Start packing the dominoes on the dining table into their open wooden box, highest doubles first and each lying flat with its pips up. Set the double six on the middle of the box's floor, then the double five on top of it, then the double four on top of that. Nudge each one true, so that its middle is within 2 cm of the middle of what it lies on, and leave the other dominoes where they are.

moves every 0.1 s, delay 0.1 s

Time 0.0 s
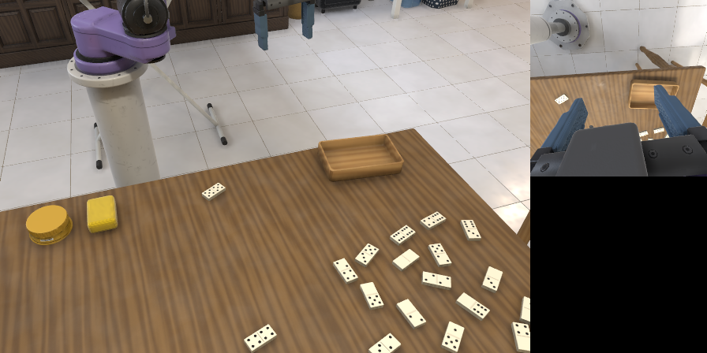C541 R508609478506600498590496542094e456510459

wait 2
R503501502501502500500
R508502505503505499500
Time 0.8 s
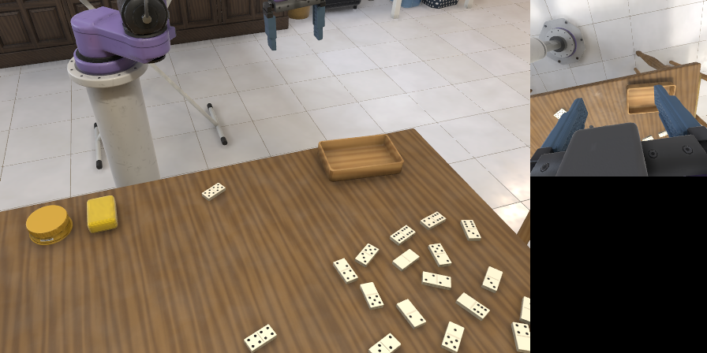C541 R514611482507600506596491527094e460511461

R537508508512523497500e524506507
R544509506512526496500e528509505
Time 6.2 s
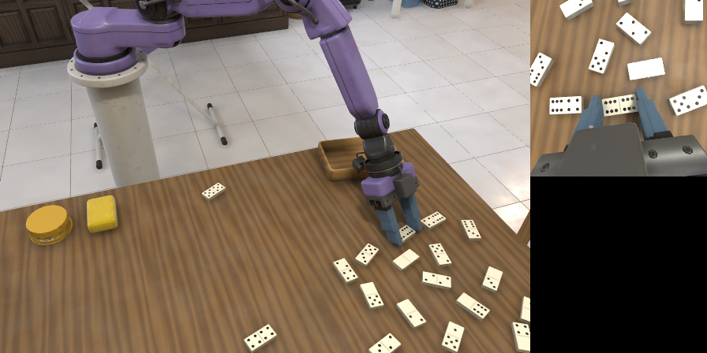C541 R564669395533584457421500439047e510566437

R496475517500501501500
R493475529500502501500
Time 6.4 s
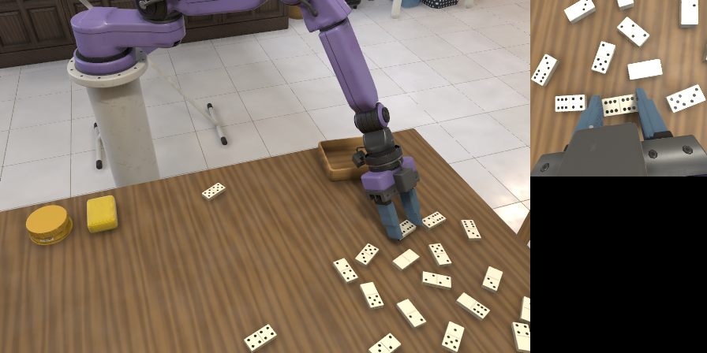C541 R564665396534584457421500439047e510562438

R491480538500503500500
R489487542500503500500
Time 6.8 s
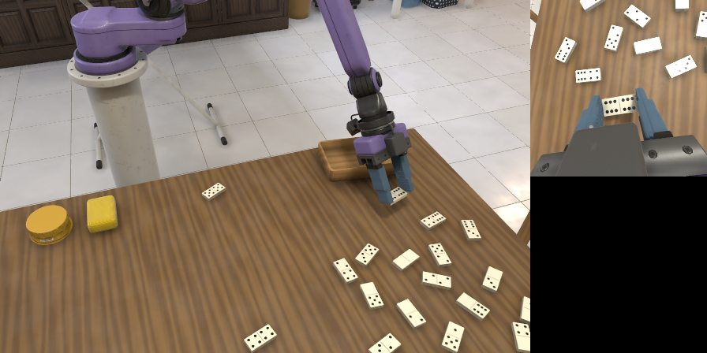C541 R560656411532584456419500442047e508551450

R489500547500503500500
R489502547500504500500
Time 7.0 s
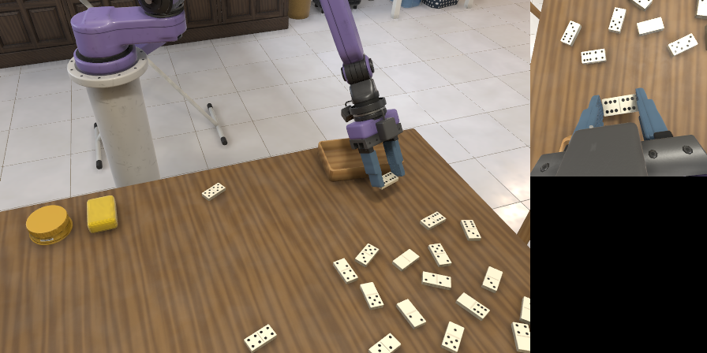C541 R558655422531584455417500444047e508549457

R489505546500503500500
R489507545500503501500
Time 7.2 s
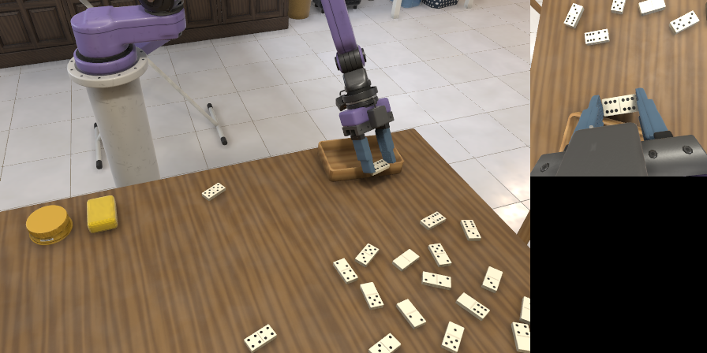C541 R555656432530584454416500446047e509548465

R491511538
R493515529500502500500
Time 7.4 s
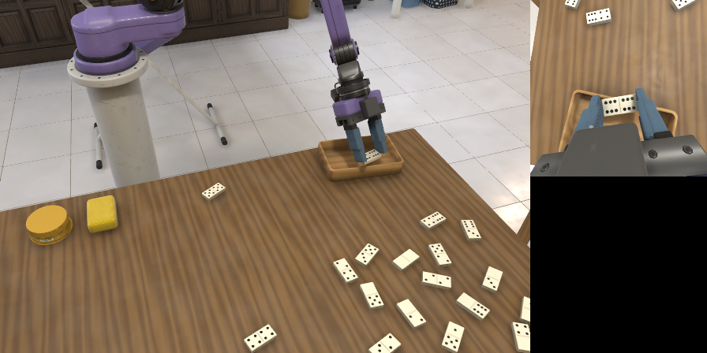C541 R553657442528584453414500448047e509548472

R495516518
R498514509
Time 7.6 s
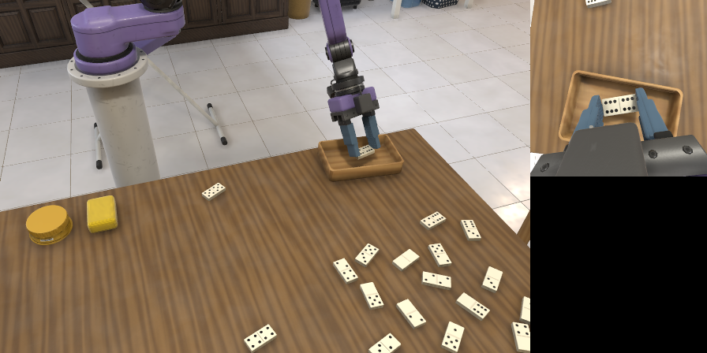C541 R551660448527584453414500450047e510550478

R500509503
R500503501
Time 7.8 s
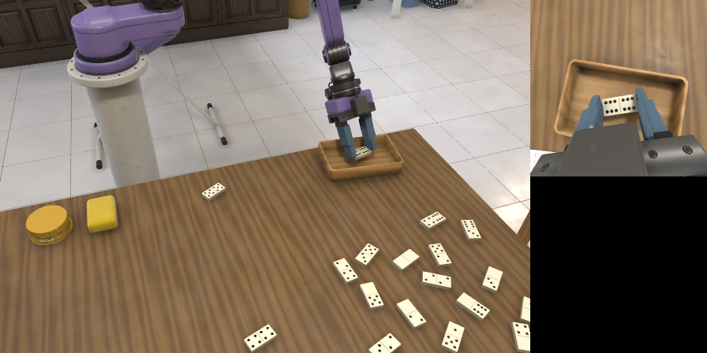C541 R551663451527584453413500450047e511553479

hold
hold
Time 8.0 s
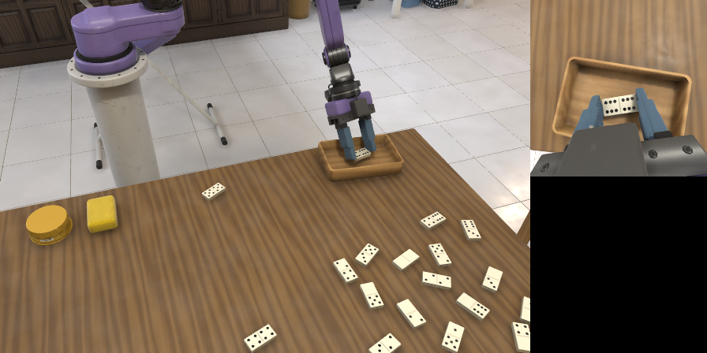C541 R551664451527584453414500450047e512553479

R500505500
R500511500
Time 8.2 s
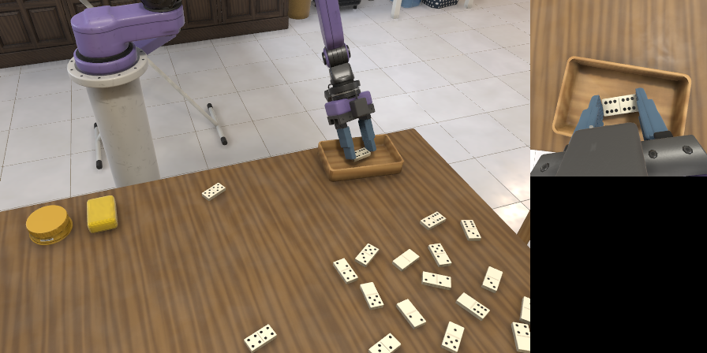C541 R551664451528584453414500450047e512553479

R500510500
R500507500
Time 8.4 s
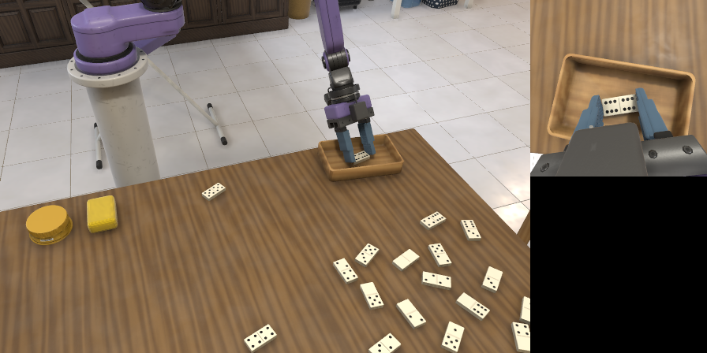C541 R551667451527584453414500450047e512555479

hold
hold
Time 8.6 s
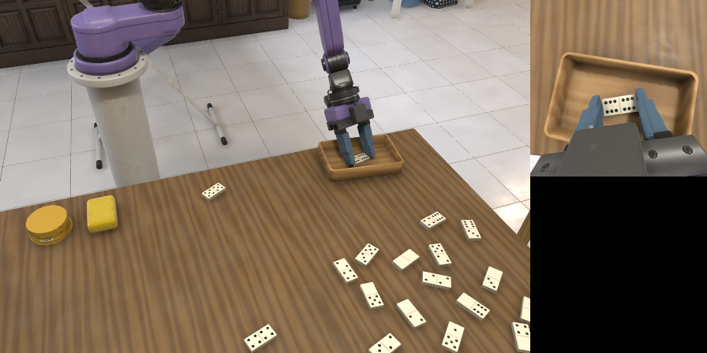C541 R551668451527584453414500450047e513557479

R500501500500500500521
hold
hold
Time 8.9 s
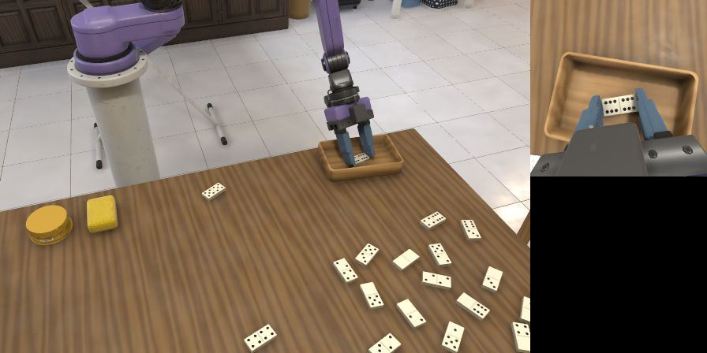C541 R551668451528584453414500450047e513557479

R500500500
hold
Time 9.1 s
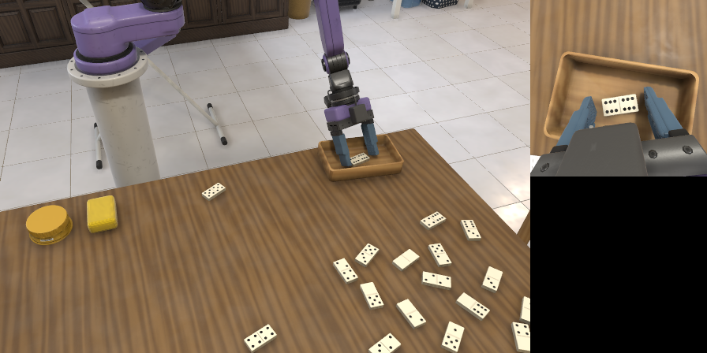C541 R551668451528584453414500450068e513557479

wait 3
R497490499e493491501
R491479498
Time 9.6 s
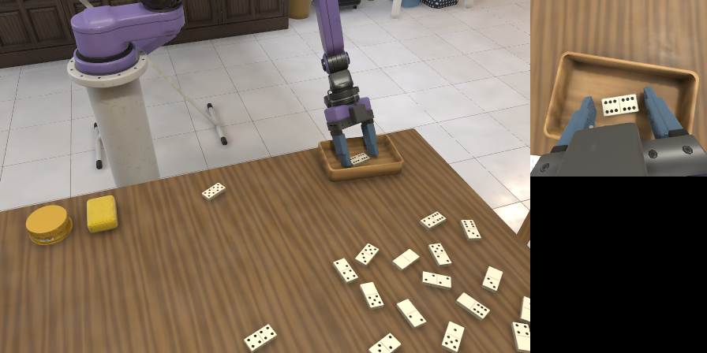C541 R551668451528584453414500450068e513557479

R480475494501498501500
R469476490501497501500
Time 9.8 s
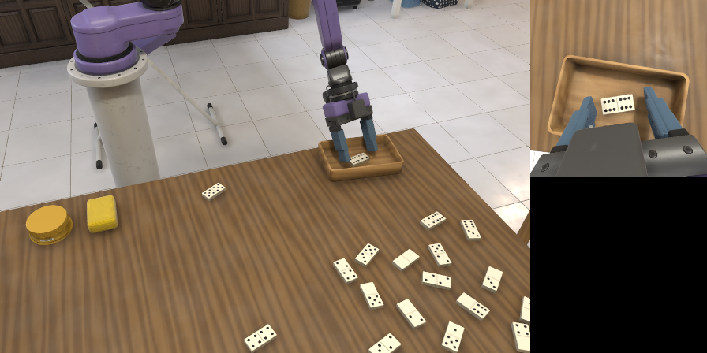C541 R549664451528584453414500450068e510552480

R459481487501496501500
R454487486501496501500e485477481
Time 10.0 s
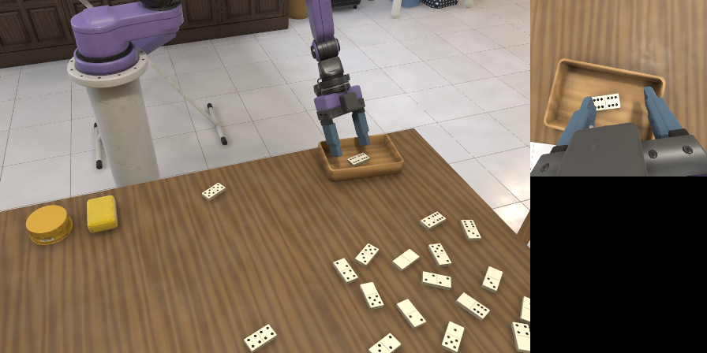C541 R542658449528584454415500448068e506546477

R452492485501496501500
R451495484501495501500
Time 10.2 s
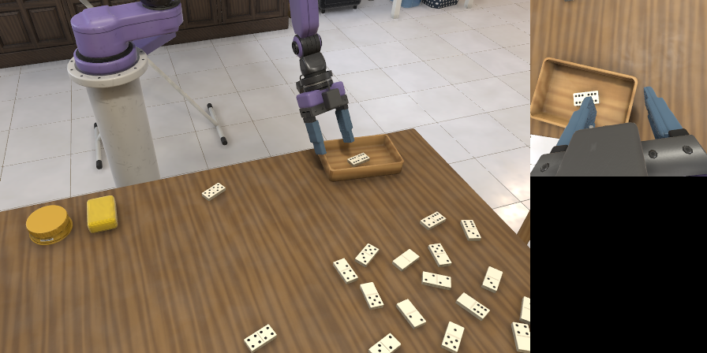C541 R532655446529585456417500445068e503540473

R451497485501495501500
R453499486501495501500
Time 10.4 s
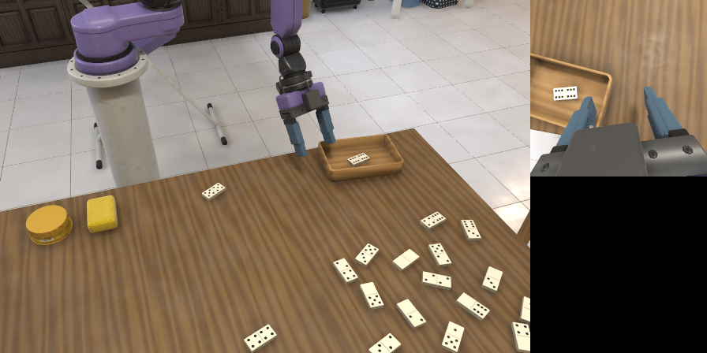C541 R521654442530585458419500442068e500538468

R461501489501496501500e486501471
R469501491501497501500e483502476
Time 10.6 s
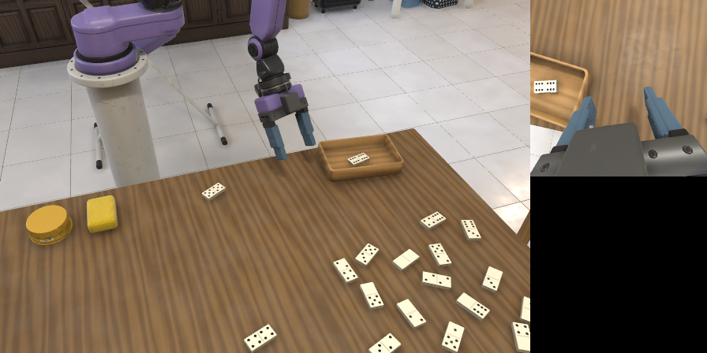C541 R511653439531586460421500439068e498537460

R473501492500497501500e481502479
R473501491500498501500e475502481
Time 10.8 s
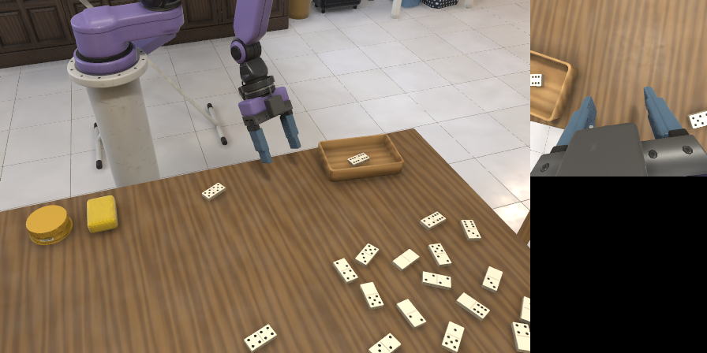C541 R504654437532586461422500437068e494537455

R471502491501497501500e468502481
R469503491501497501500e464503480
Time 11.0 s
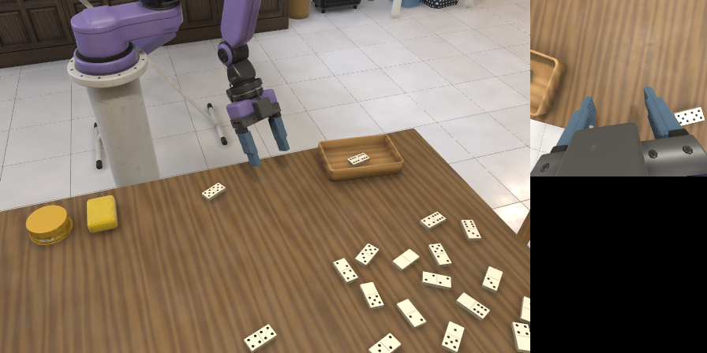C541 R498654435532587462424500435068e488538450

R466505489501497501500e462505477
R460509486501497501500e455510467
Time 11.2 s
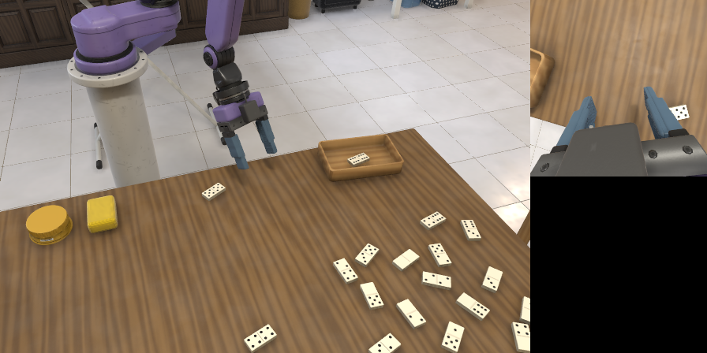C541 R491654434533587463425500433068e480538446

R457512486501496501500e451514462
R462516489501497501500e455520461
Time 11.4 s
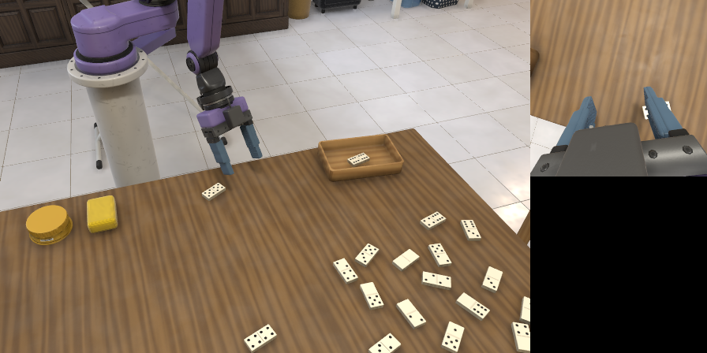C541 R483656431533588465427500431068e471540439

R471518492500498501500e465525462
R483518495500499500500e480525469
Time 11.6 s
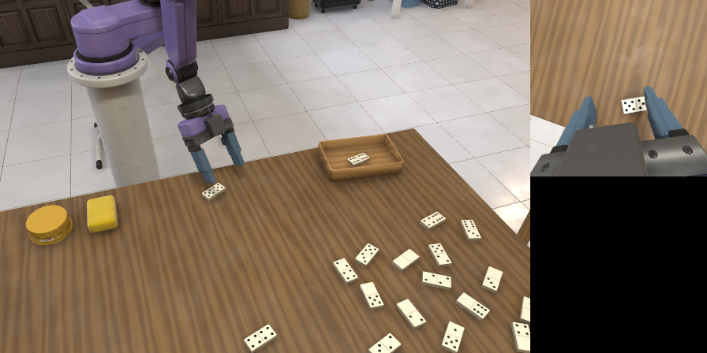C541 R474660429534588467429500429068e461544430

R493514498e491520479
R498507499e498511490
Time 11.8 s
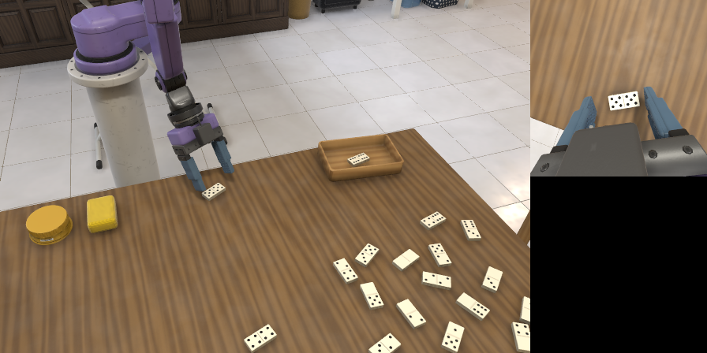C541 R470664427534588467430500428068e455550423

R499502500
hold
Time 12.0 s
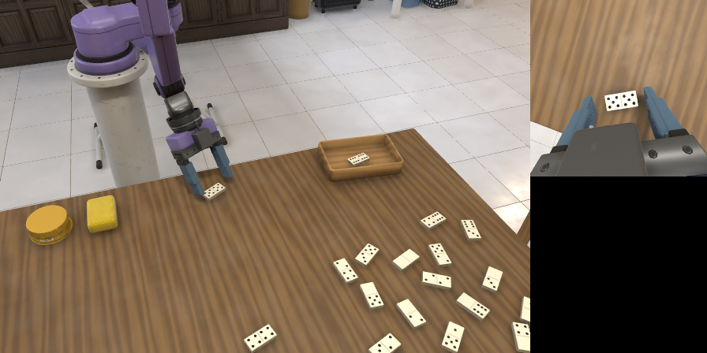C541 R470665427534588467430500429068e455553421

R500500500
R500502499
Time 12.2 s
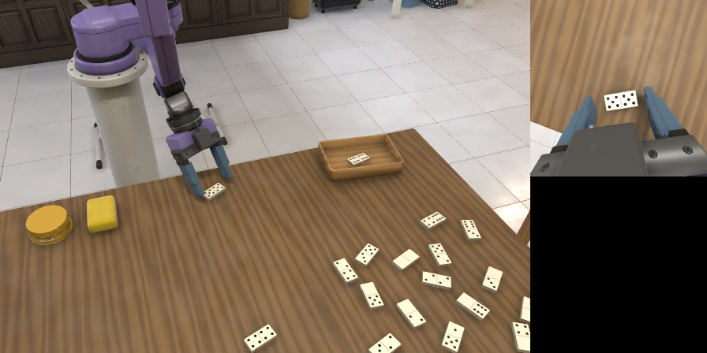C541 R469666427534588467430500429068e454553420

R501507498
R501510498
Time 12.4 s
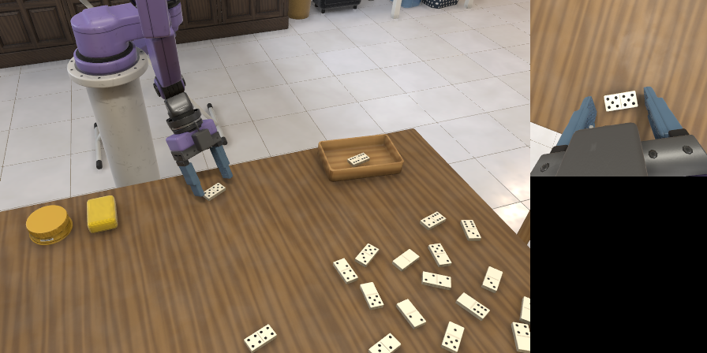C541 R470666427534588467430500429068e455553420

R501508499
R500504500500500501460
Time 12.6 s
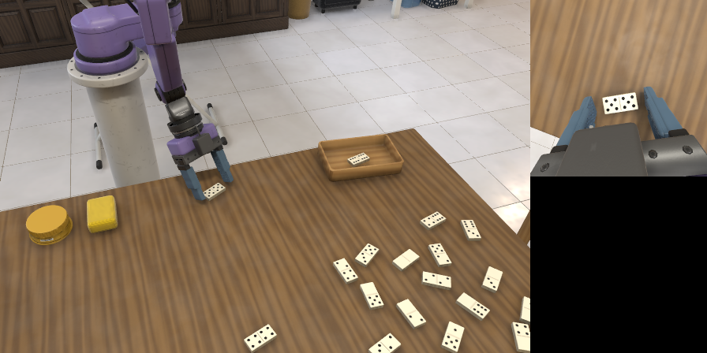C541 R470669427534588467430500429068e455556419

R500501500500500500460
R501501499500500500460
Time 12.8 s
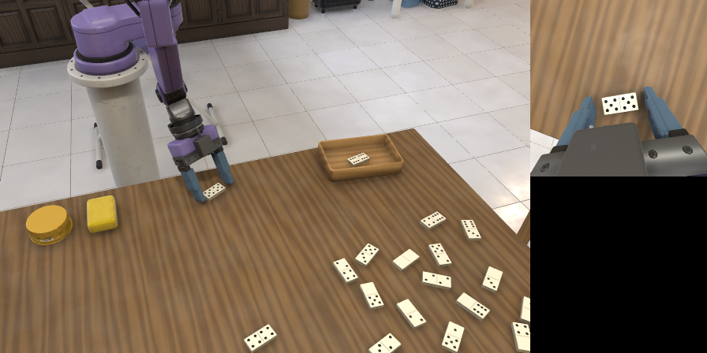C541 R470669427534588467430500429068e456557419

hold
R500500500500500500490
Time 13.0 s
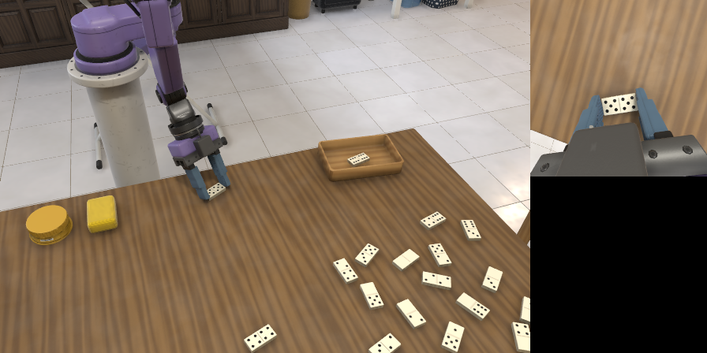C541 R470669426534588467430500429047e456557419

R500500500500500500490
R500500500500500500490
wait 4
R503490501
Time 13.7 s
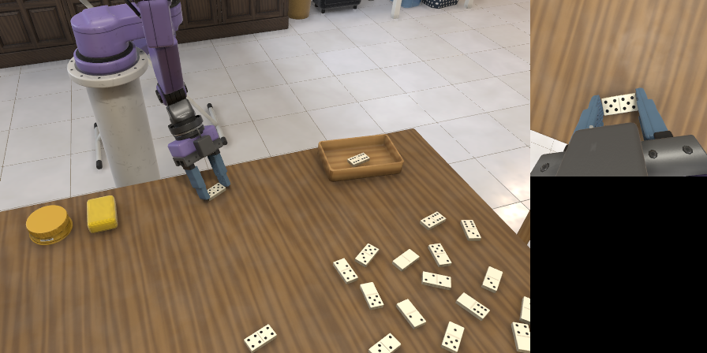C541 R470669426534588467430500429047e456557419

R508480503
R520477506500502500500e529470529
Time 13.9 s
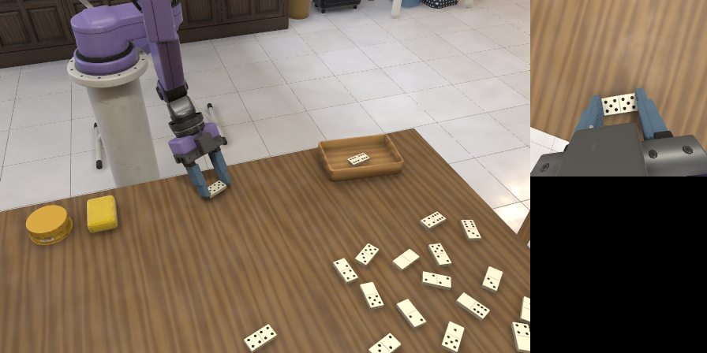C541 R471666427534588467430500429047e456555420

R532478510500503500500e542469544
R540482513500504500500e549475548
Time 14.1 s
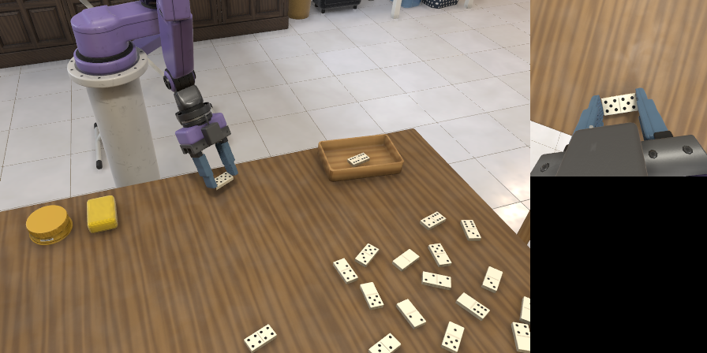C541 R476661428533588466429500430047e462548426

R544487513500504500500e547481547
R546492513500504500500e543488544
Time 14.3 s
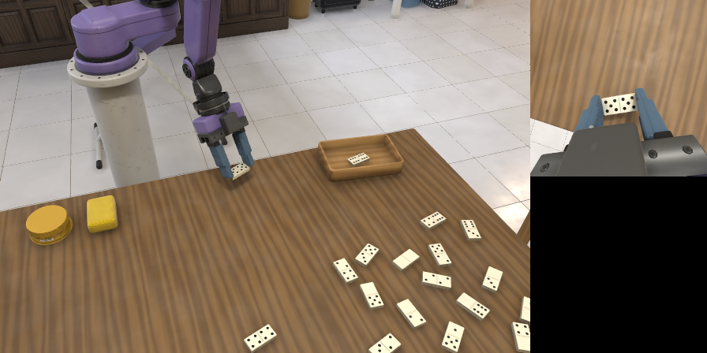C541 R485658431532588465426500432047e473542436

R546495514500504500500e539492540
R546497514500504499500e536495536
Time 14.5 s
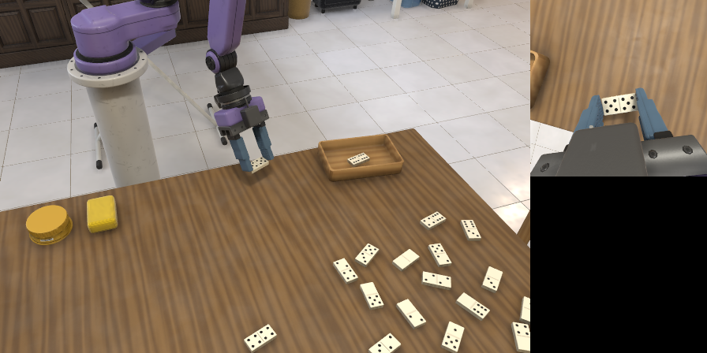C541 R496656434530588464424500435047e482539446

R546498515500504499500e531497534
R547499515500504500500e526499533
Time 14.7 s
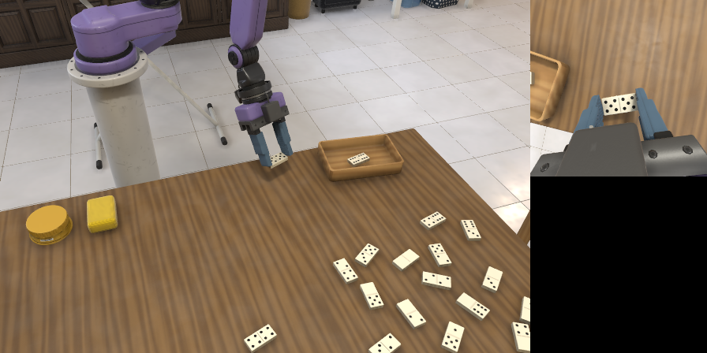C541 R506656437529588463422500437047e490538454

R548500515500505500500e521501531
R548501515500505500500
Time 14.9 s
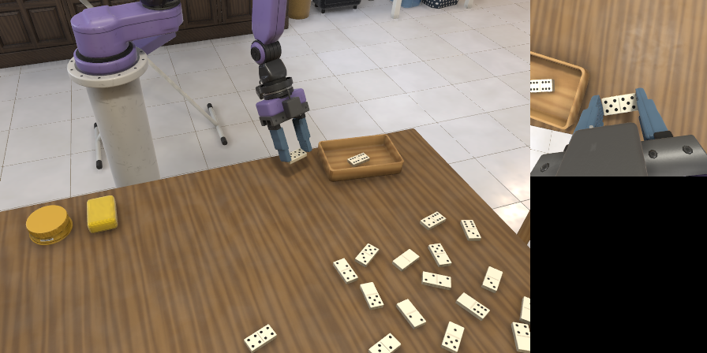C541 R516656440528588462420500440047e496538461

R547502515500504500500
R546503514500504499500
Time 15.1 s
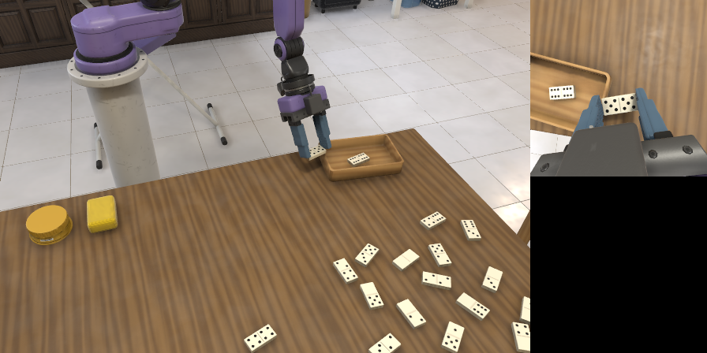C541 R527656443526588461418500443047e500539467

R545504514500504499500
R540506513500504500500
